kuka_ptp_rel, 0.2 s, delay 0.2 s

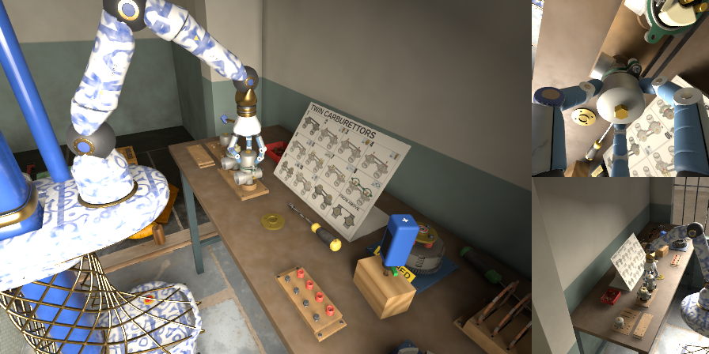R joints 23 21 16 109 -7 50 -2, 484 -69 969, 1 0 -100, 100 -2 1, 50, tips 0 -32 145, 29 17 146, -29 16 146. Torso joints 536. Base. Camera 102 -829 1410, 44 73 -52, 86 -50 2

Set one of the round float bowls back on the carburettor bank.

PTP_REL {A1 -0.10, A2 0.25, A3 -0.06, A4 0.18, A5 -0.11, A6 -0.43, A7 0.13}
GRIP(35.1)
